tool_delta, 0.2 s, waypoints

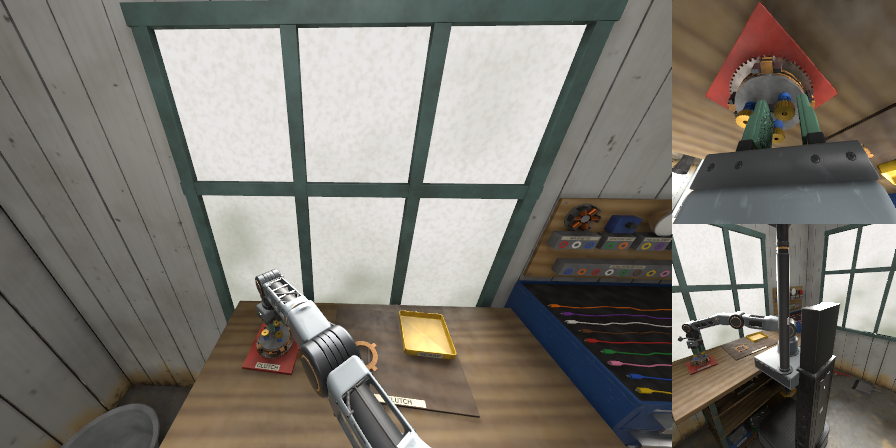R -213 675 549, -2 100 3, 68 -1 73, 32. Base. Camera 771, 0 46 89, 100 0 0

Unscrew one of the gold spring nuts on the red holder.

R500501499500500500468 B500500500
